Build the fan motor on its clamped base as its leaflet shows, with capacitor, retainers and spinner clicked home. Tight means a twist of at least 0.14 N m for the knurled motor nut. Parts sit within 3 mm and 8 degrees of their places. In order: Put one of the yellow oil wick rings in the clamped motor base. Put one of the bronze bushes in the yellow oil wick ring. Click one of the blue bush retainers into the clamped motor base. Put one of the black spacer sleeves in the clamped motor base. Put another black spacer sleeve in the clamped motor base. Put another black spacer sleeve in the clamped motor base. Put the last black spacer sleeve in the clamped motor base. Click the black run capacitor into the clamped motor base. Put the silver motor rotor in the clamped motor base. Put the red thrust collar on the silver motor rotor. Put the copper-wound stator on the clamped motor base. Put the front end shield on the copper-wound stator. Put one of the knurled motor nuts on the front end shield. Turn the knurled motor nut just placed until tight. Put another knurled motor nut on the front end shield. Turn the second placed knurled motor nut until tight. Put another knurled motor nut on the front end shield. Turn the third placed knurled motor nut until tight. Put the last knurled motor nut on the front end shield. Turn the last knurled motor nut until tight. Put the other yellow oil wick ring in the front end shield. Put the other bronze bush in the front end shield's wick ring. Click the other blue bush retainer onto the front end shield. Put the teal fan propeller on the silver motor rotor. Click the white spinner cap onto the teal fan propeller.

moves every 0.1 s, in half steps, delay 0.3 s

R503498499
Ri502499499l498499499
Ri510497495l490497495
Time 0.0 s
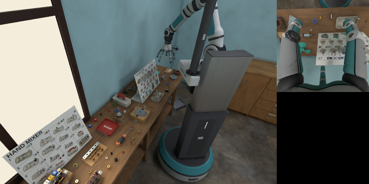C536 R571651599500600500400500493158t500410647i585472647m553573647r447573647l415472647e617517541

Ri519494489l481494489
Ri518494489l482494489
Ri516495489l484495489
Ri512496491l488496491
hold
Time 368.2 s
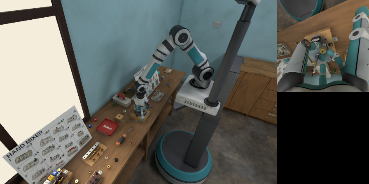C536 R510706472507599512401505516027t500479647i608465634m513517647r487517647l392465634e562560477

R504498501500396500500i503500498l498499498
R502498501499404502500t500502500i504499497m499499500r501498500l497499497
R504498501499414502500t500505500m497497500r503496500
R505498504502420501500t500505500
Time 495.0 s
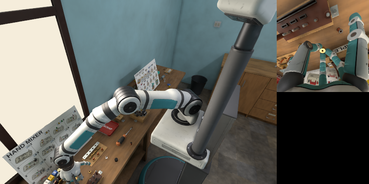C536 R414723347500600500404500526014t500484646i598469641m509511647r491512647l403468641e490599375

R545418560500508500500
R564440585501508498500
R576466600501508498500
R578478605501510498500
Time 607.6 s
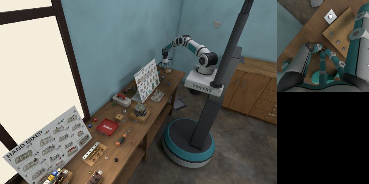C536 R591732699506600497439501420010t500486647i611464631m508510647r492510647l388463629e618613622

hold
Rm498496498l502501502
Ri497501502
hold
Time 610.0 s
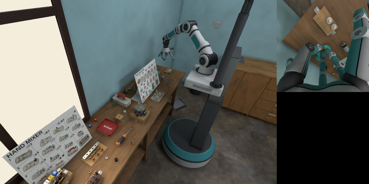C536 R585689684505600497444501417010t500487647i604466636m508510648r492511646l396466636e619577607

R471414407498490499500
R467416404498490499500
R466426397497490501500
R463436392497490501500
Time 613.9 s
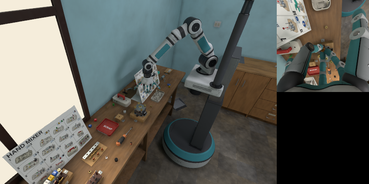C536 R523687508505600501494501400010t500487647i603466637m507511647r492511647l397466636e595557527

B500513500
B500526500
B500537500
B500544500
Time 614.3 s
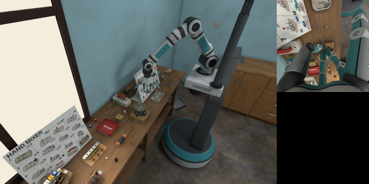C536 R522686508505600500494501400010t500487647i603466637m507511647r492511647l397466636e594557526

B501545500
B501541500
B500532500
B500519500
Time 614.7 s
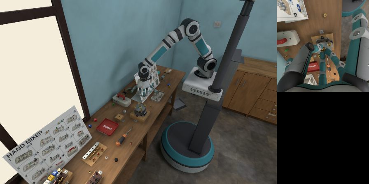C536 R513687493505600501494501400010t500487647i603466637m507511647r492511647l397466636e587557513

hold
hold
hold
hold
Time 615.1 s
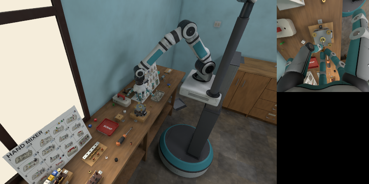C536 R507687482505600501494501400010t500487647i603466637m507511647r492511647l397466636e579557501

hold
hold
Rt500505498m498496498r502499500
hold
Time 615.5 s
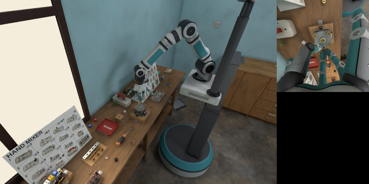C536 R507687483505600501494501400010t500487647i603466637m507511647r492511647l397466636e579557501

hold
hold
R501506496
R502514494t500504498r502497498
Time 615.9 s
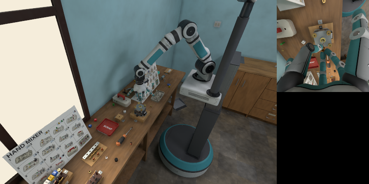C536 R507687483505600501494501400010t500488647i603466637m508511648r492511648l397466636e579557501

hold
R502500501
R502498501
hold
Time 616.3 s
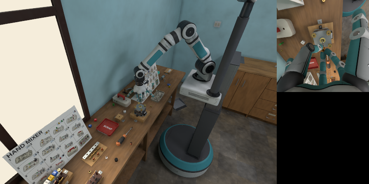C536 R507689482506600501494501400010t500488647i603466637m508511648r492511647l397466636e578558501

hold
R504500501
R504502499
R503504499
R502506501
R504506501
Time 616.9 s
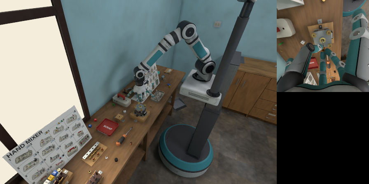C536 R507689482505600501494501400010t500488647i603466637m508510648r492511647l397466636e578558501

R504506501
R502506501
R502506501
Rm496497498r501497498
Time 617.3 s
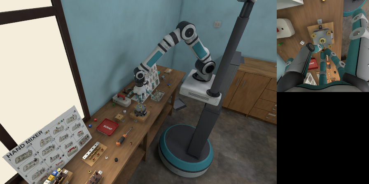C536 R507691482505600501494501400010t500488647i603466637m508510648r492511647l397466636e577559500

hold
hold
R504508501
R502520501
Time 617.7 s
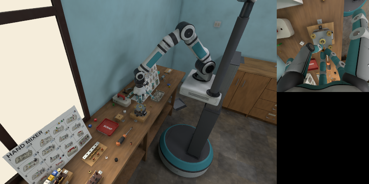C536 R507692482505600501494501400010t500488647i603466637m508511648r492511647l397466636e576560500

R502524501
R502520501
R504514501
R504510501
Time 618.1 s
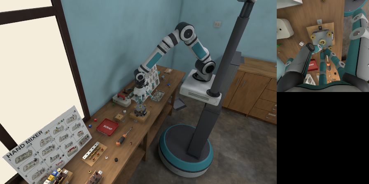C536 R507695482505600501494501400010t500488647i603466637m507511648r492511647l397466636e575561500

R503508499
R503508499
R502508501
R502510501
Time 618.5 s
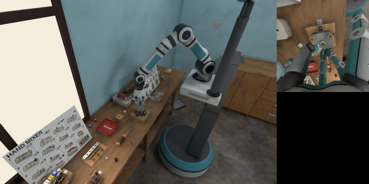C536 R507699482505600501494501400010t500488647i603466637m507511648r492511647l397466636e573563499

R502512501m498496498r503498499
R502512501
R502510501
R502506501
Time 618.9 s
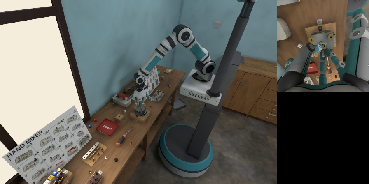C536 R507701482505600501494501400010t500488647i603466637m507511648r492511647l397466636e572564499

R504504501
R504504501
hold
hold
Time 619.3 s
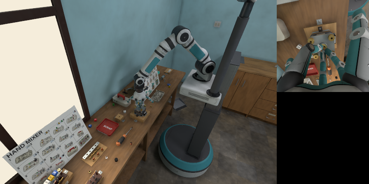C536 R507704482505600501494501400010t500488647i603466637m508511648r493511647l397466636e570565499

Rt500503499m497497499r501498499
Rt500501500m499499500r500499500
Rt500500499m500501500r500501500
Rt500500499m501501500r500501500
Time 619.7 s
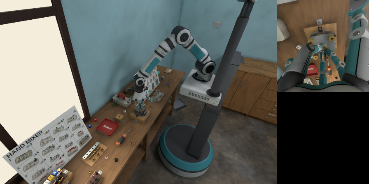C536 R507704482505600501494501400010t500488647i603466637m508511648r493511647l397466636e570566499

Rt500499500r499501500
Rt500499500m501502500r499502500
Rt500497500m502504500r497504500
Rt500493499i503499498m505508499r495507500l497499498
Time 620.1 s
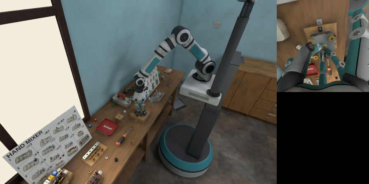C536 R507704482505600501494501400011t500486647i603466637m508511648r492511647l397466636e570566499

Ri506498495m506509499r494508500l494498496
Ri507498494m504506499r497504500l493498495
Rt500499500i506498495m501501500r499501500l495498495
Rr500499500l497499497
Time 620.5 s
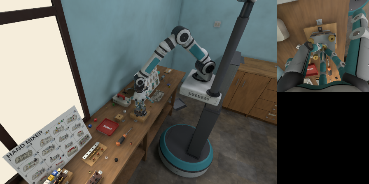C536 R507705482505600501494501400018t500483647i604466636m510514647r490514647l396466636e570566499

R502496501i502500498l498499498
R502486501i501500499m499499500l496499496
R502476501
R504474501
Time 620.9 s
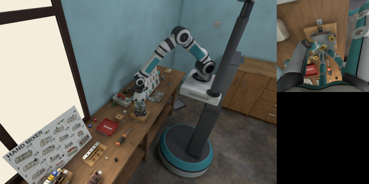C536 R507705482505600501494501400028t500479647i612463630m513518646r487518647l390464632e570566499

R502476501l498499498
R502484501
Rl497499497
hold
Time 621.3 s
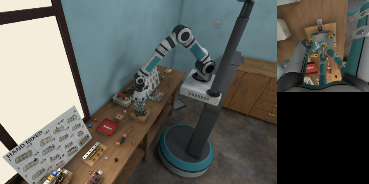C536 R507701482505600501494501400027t500479647i613463629m512517646r487518647l389464631e572564499

hold
R502482501
R502466501t500498500m501502500r499501500
R506454502t500494500m503504500r497504500
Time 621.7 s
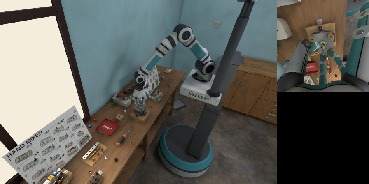C536 R507699482505600501494501400027t500479647i613463629m512517646r487518647l389464631e573563499

R510450501t500491500m505507500r495507500
R516450503500504500500t500492500m505507500r495507500
R527454507500510500500
R548466514500516500500
